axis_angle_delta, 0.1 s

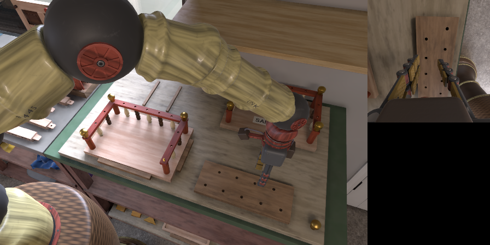R 289 -600 928, -1 0 -100, -98 19 1, 42. Camera -93 -439 1623, 62 11 -77, 11 -99 -5

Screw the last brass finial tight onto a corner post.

position: -2.6 -3.7 -0.9; rotation: -0.03 -0.02 1.00 9.4
